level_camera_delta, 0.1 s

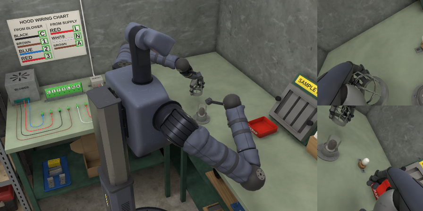R 317 897 1140, 8 99 7, 36 -9 93, 52, tips 16 17 124, 24 83 126, 6 84 125, -10 40 65, -22 39 59. L 186 927 1462, 0 100 0, -74 0 -67, 61, tips 16 -10 125, 20 -87 125, 4 -86 125, -12 -77 121, -28 -80 109. Base. Camera 1911, -2 57 82, 100 3 0

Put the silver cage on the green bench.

R472503555498483501509t500492500i500503500m500500501r500500502l500500500 L489516558500517500485t501453486i499530495m501518496r501504499l500500500 B500500500
